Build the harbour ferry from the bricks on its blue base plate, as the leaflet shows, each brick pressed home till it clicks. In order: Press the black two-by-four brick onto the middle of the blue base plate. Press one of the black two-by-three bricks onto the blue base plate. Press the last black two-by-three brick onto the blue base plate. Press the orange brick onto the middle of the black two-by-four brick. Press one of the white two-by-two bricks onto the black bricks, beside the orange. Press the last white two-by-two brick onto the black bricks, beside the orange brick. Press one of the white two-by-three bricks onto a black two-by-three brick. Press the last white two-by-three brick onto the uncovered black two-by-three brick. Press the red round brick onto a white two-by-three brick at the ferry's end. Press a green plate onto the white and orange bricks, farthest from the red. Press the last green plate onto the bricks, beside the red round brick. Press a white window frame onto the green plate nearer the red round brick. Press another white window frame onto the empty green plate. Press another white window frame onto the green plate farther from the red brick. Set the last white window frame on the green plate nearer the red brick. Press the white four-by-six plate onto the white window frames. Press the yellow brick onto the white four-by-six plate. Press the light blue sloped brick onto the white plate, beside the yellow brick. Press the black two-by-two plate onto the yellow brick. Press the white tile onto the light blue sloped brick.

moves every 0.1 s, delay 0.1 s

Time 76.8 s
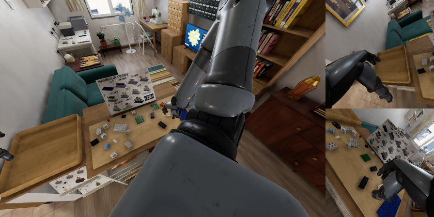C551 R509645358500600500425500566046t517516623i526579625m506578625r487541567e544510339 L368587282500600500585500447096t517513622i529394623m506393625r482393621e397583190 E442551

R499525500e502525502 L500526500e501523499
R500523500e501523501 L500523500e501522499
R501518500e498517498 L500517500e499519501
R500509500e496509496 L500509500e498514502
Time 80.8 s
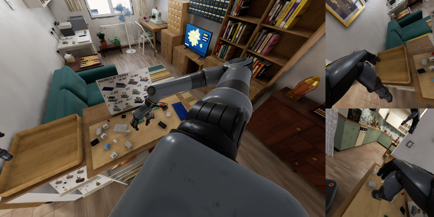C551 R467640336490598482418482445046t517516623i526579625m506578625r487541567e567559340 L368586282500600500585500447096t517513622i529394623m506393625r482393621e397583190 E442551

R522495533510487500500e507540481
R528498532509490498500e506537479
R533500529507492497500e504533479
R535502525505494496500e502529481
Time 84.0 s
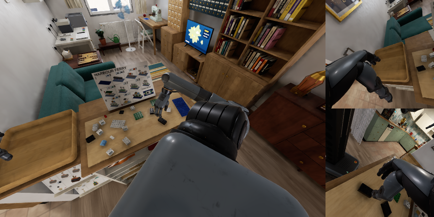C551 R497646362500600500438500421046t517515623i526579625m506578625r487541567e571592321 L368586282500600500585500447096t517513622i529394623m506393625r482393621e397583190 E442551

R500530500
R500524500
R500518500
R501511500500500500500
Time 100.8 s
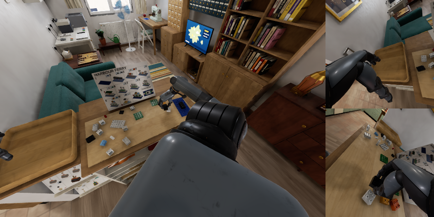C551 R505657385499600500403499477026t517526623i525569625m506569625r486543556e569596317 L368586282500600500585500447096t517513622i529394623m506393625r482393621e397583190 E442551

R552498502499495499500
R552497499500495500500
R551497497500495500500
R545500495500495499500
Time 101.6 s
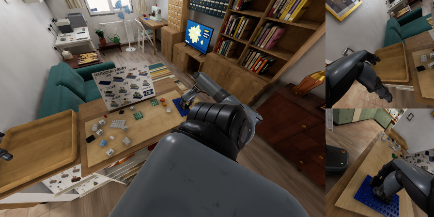C551 R542657385500600499407499464026t517526623i525569625m506569625r486543556e578590313 L368586282500600500585500447096t517513622i529394623m506393625r482393621e397583190 E442551

hold
hold
hold
hold
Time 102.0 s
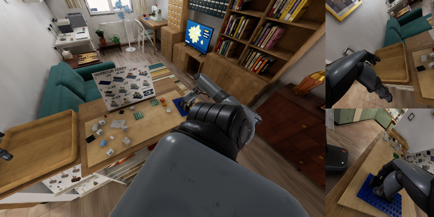C551 R543659384499600499407499463026t517526623i525569625m506569625r486543556e577590313 L368586282500600500585500447096t517513622i529394623m506393625r482393621e397583190 E442551

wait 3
R499506501499500500500
R499513502
R499515502499500499500
R499512501
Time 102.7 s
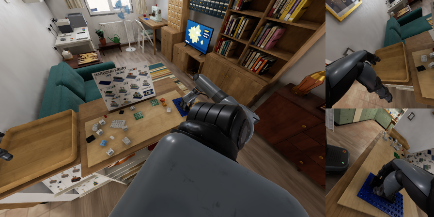C551 R543662385500600498407499463026t517526623i525569625m506569625r486543556e576591314 L368586282500600500585500447096t517513622i529394623m506393625r482393621e397583190 E442551

R500509500
R500506500
R501503501
R501501502
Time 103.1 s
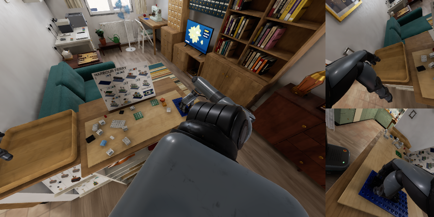C551 R543666385500600498407500463026t517526623i525569625m506569624r486543556e574592315 L368587282500600500585500447096t517513622i529394623m506393625r482393621e397583190 E442551

R500501502
R498501502
R498501500
hold
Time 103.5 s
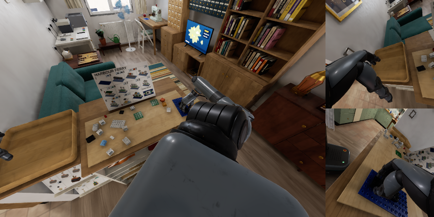C551 R543666386500600498407500463026t517526623i525568625m506568624r486543556e574593316 L368587282500600500585500447096t517513622i529394623m506393625r482393621e397583190 E442551

R500501498
R501501498
hold
R501500500
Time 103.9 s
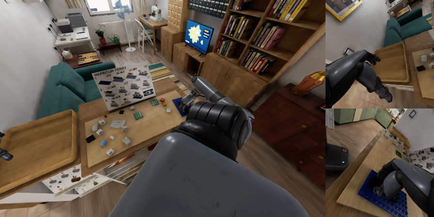C551 R543666385500600498407500463026t517526623i525569625m506569624r486543556e574593316 L368587282500600500585500447096t517513622i529394623m506393625r482393621e397583190 E442551

hold
R500500501
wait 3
R500503500t502527491i499486496m500487496r500500501
R500505500t503534487i499483495m500484494
R500508500t503534486i499482494
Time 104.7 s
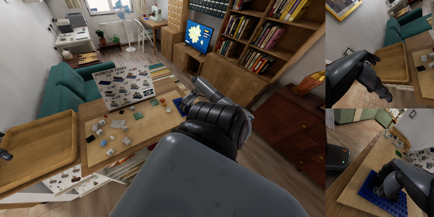C551 R543666386500600498407500463026t517526623i525568625m506568624r486543556e574593316 L368586282500600500585500447096t517513622i529394623m506393625r482393621e397583190 E442551

R500511500t504535486m500483493
R500513500500500499500r500500499
R500513500
hold
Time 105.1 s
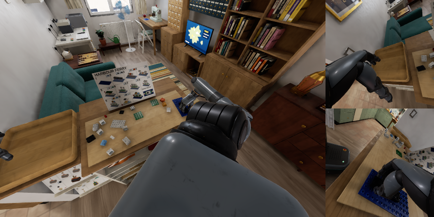C550 R543668387501600499407500463025t516526623i525568624m506568624r486543557e573593317 L368587282500600500585500447096t517513622i529394623m506393625r482393621e397583191 E442551

hold
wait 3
R501506500
R501502500t503527491i499487497m500487496
R500502500t501510498i500495499m500495499
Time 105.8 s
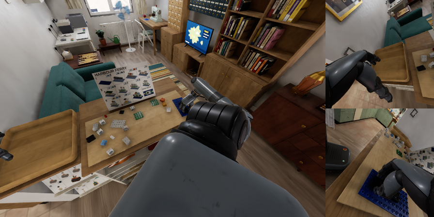C550 R543667387501600499407501463025t516526623i525568624m506568624r486543556e573593317 L368587282500600500585500447096t517513622i529394623m506393625r482393621e397583191 E442551

R500502500t500499500i500501500m500500499
Rt500499500m500501500
Rt500498500i500502500m500502500
R501502500t500498500i500502500m500502500
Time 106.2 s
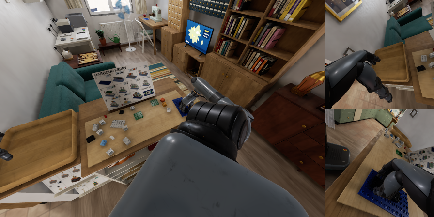C551 R543667386501600499407501463029t516524624i526569624m506569624r486543556e574593316 L368586282500600500585500447096t517513622i529394623m506393625r482393621e397583191 E442551

Rt500494500i501506500m500506500r500499502 L501500501
Rt500492500i501508500m500508500r500499505
Rt500494500i501508500r500499505
Ri500504500r500499505
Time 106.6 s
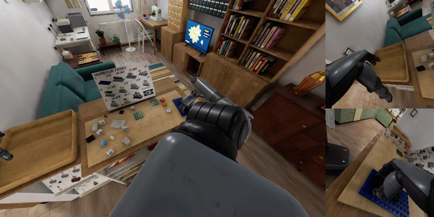C551 R543668385501600498407501463039t516519624i526575624m506575624r487542558e573593316 L368586282500600500585500447096t517513622i529394623m506393625r482393621e397583190 E442551

R499500500i500500501m500501500r500499505 L499500499
R499500500i500498500m500499500r500499505
hold
Ri500499500
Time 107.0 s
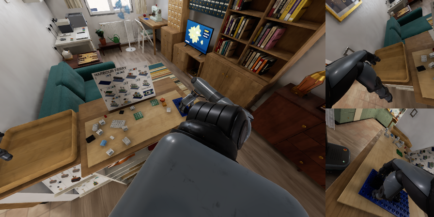C551 R543668386501600498407501463045t516516624i526578625m506578624r487541565e573593316 L368586282500600500585500447096t517513622i529394623m506393625r482393621e397583190 E442551

hold
R500498500
R500491500
R498482500
R489476502500503500500e508492498
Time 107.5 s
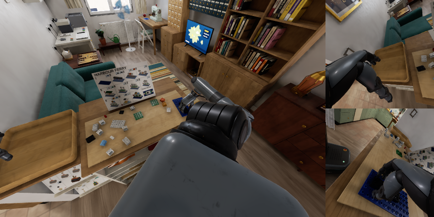C551 R543666385501600498407500463045t516516624i526577625m506577624r487541566e574593315 L368586282500600500585500447096t517513622i529394623m506393625r482393621e397583190 E442551

R477476504500506500500t501499500i500501500m500501500
R462484504500508500500
R451493504500510501500
R446498502500511501500
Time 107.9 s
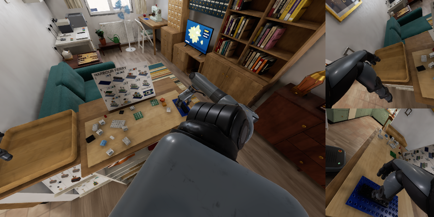C551 R533657387501600499404501470046t517515624i526578625m506578624r487541566e575591315 L368586282500600500585500447096t517513622i529394623m506393625r482393621e396583190 E442551

R445498500500510501500
R446498497501510500500
R447498494501510500500
R447498490500509501500
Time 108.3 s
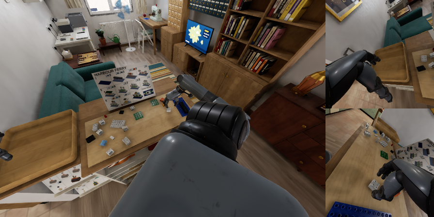C551 R510656387501600498401501486046t517515624i526578625m506578624r487541566e571596316 L368586282500600500585500447096t517513622i529394623m506393625r482393621e397583190 E442551

R448498487500509501500
R448498484501509501500
R449498482501509501500
R450498479500509501500
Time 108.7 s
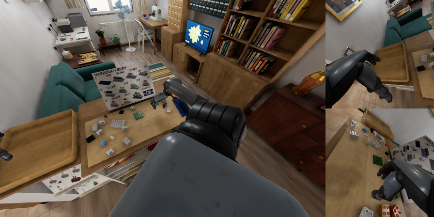C551 R488656382501600498400501499046t517515624i526578625m506578624r487541566e566600316 L368586282500600500585500447096t517513622i529394623m506393625r482393621e397583190 E442551

R451498476500510500500
R453498473501510500500
R455498471501510501500
R457498468500510501500
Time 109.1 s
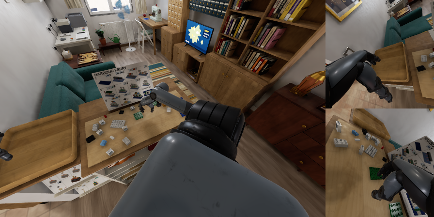C551 R467655372501600499401501514046t517515624i526578625m506578624r487541566e559606315 L368586282500600500585500447096t517513622i529394623m506393625r482393621e397583190 E442551

R458498466500510500500
R459498464500510500500
R461499464500511500500e472520479
R459499468501512500500
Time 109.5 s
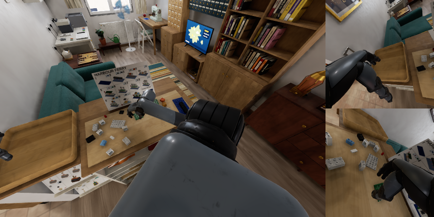C551 R449654357500600499404501528046t517515624i526578625m506578624r487541566e550614309 L368586282500600500585500447096t517513622i529394623m506393625r482393621e397583190 E442551

R455499472501511500500
R451499477500511500500
R449499481500511500500
R449499482500510500500
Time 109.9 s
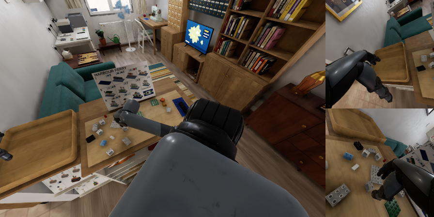C551 R430654345500600499410500544046t517515624i526578625m506578624r487541566e533621303 L368586282500600500585500447096t517513622i529394623m506393625r482393621e397583191 E442551

R449500482501510501500e458499503
R449499481501511501500e460494513
R450499482500511500500e458490514
R450501482500510500500e456486515
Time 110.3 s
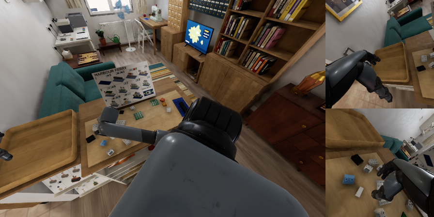C551 R408654337500600500419500558046t517515624i526578625m506578624r487541566e514621304 L368586282500600500585500447096t517513622i529394623m506393625r482393621e397583190 E442551

R450504482500510500500e456482517
R455509484500509500500e459481515 L500501500
R462512486500508501500e463481510
R473511490500506501500e472483507
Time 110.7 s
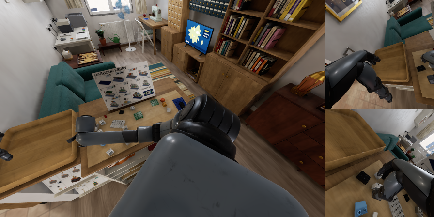C551 R387655329501600500428500569046t517515624i526578625m506578624r487541566e495613310 L368587282500600500585500447096t517513622i529394623m506393625r482393621e397583190 E442551

R483508494500504501500e481487505
R492505497e491493503
Re497498501
hold
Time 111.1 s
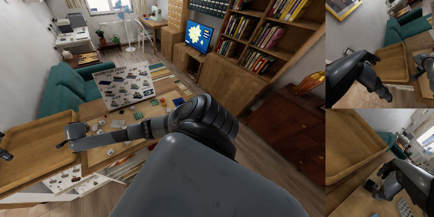C551 R378659326500600501433500574046t517515624i526578625m506578624r487541566e486608312 L368587282500600500585500447096t517513622i529394623m506393625r482393621e397583190 E442551

hold
R500500500
hold
hold
R499508499e498498503
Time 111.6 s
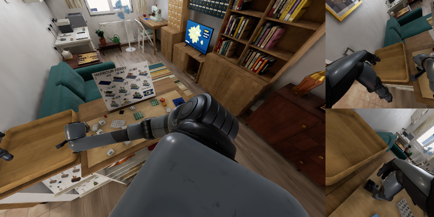C551 R378659326500600500433500574046t517515624i526578625m506578624r487541566e486608312 L368587282500600500585500447096t517513622i529394623m506393625r482393621e397583190 E442551

R498517498e496496505
R499520499e497497503
R500517500
R500512500499500500500
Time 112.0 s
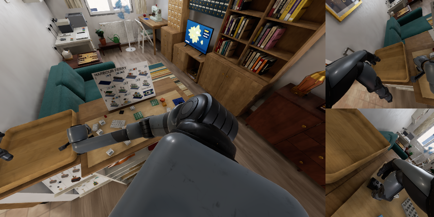C551 R378666326500600500433500574046t517515624i526578625m506578624r487541566e485607313 L368587282500600500585500447096t517513622i529394623m506393625r482393621e397583190 E442551

R500508499
hold
R501501500
hold
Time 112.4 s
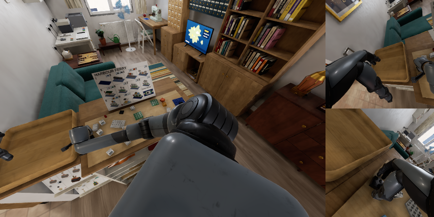C551 R377669326500600500433500574046t517515624i526578625m506578624r487541566e484607312 L368587282500600500585500447096t517513622i529394623m506393625r482393621e397583190 E442551

Rt500505500i500495500m500496500
R500500500
Rt500505500i499494500m500496501
Rt500504500i499494500m500496501
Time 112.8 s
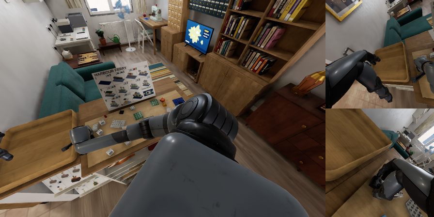C551 R378669326500600500433500574039t517519624i526574625m506575624r487541566e484607312 L368587282500600500585500447096t517513622i529394623m506393625r482393621e397583190 E442551

Rt500504500i499494500m500495500
Rt500504500i499494500m500494500
Rt500504500i499494500m500494500
Rt500499500i500499500m500495500
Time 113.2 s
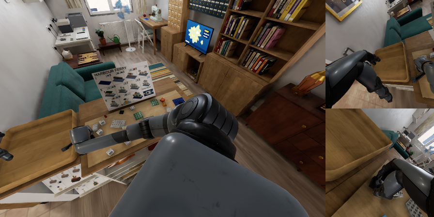C551 R378669326500600500433500574030t517522624i525568625m506569625r487541566e484607312 L368587282500600500585500447096t517513622i529394623m506393625r482393621e397583190 E442551

Rt500501499i500498499m500499499
Rt500509498i500495498m500497498r500500499
Rt501517497i499492498m500495498r500500497
Rt502521495i499490497m500492497
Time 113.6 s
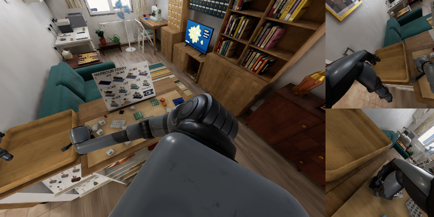C551 R378669326500600500433500574028t517522623i525566625m506567624r487541566e484607312 L368587282500600500585500447096t517513622i529394623m506393625r482393621e397583190 E442551

Rr500500497
Ri499489497m500491497r500500497
hold
Rr500500497
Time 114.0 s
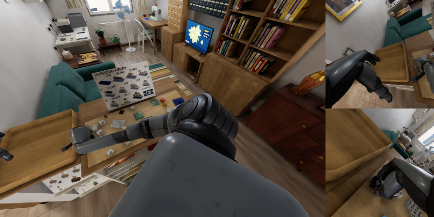C551 R378669326500600500433500574026t517524623i525566625m506567624r487541562e484607312 L368587282500600500585500447096t517513622i529394623m506393625r482393621e397583190 E442551

hold
R500496500r500501497
R500489500
R503479502500501500500
R509470505500503500500r500501498
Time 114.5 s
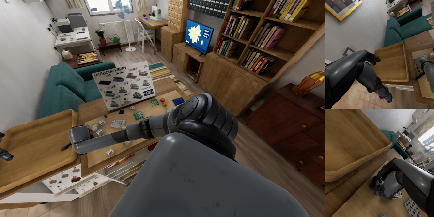C551 R378667326500600500433500574026t517524623i525566625m506567624r487542558e485607312 L368587282500600500585500447096t517513622i529394623m506393625r482393621e397583190 E442551

R518467510500507500500
R530473516500511499500
R539483522500514499500
R545493525500516499500e532509509
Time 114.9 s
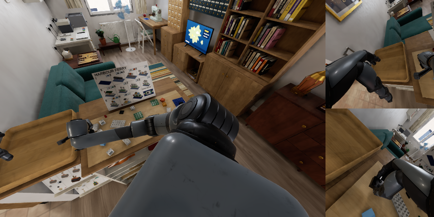C551 R385654330500600500440500580026t517524623i525566625m506567624r486543556e491609316 L368587282500600500585500447096t517513622i529394623m506393625r482393621e397583190 E442551

R547499526500517499500e533509507
R547501527500517500500e533508504
R547502527500518500500e532507502
R548502527501518499500
